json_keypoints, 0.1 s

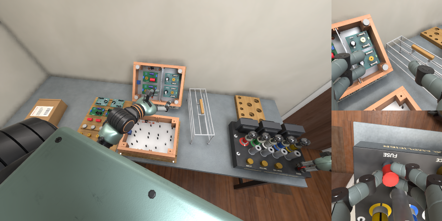R 534 -517 903, 2 5 -100, -45 89 4, 10, tips 0 -12 145, 12 13 145, -12 17 145. L 470 220 1121, 91 -20 -38, -25 -96 -10, 59, tips 0 39 146, 12 -37 147, -12 -37 147. Base. Camera 116 31 1609, 51 24 -83, 43 -90 0
{"right": {"points": [532.6, -523.4, 1023.1, 541.0, -530.5, 902.7, 527.7, -504.1, 903.8], "thumb": [0.0, -11.7, 144.5], "index": [11.5, 13.1, 145.5], "middle": [-11.5, 16.8, 145.4]}, "left": {"points": [361.9, 243.1, 1166.3, 460.6, 181.5, 1117.0, 480.4, 257.8, 1125.0], "thumb": [0.0, 38.8, 145.5], "index": [11.5, -37.5, 146.9], "middle": [-11.5, -37.5, 146.9]}, "base": [0.0, 0.0, 0.000]}

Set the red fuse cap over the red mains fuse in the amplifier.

{"right": {"points": [533.3, -523.0, 1016.9, 539.7, -525.8, 896.7, 530.8, -508.0, 897.5], "thumb": [0.0, 22.1, 122.9], "index": [11.5, -15.5, 129.7], "middle": [-11.5, -17.4, 125.2]}, "left": {"points": [362.6, 242.5, 1166.2, 461.2, 180.8, 1116.9, 481.1, 257.4, 1124.9], "thumb": [0.0, 38.8, 146.2], "index": [11.5, -37.8, 146.9], "middle": [-11.5, -37.8, 146.9]}}
